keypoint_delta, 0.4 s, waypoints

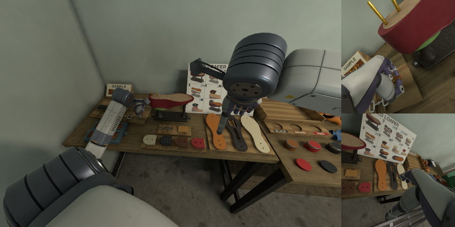R 176 269 277, 0 100 0, 61 0 79, 96, tips 15 -12 123, 21 106 124, 4 106 125, -13 107 122, -28 104 102. L -177 505 564, 0 100 1, -18 1 -98, 1, tips 18 -34 106, 18 -57 108, 7 -44 66, -10 -40 58, -21 -41 53. Base. Head 38 42. Camera 532, 0 66 75, 100 0 0

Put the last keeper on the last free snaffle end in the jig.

R500500500 L452476439499501504496501495t500497499i501505498m500499497r499499498l500499498 B500500500
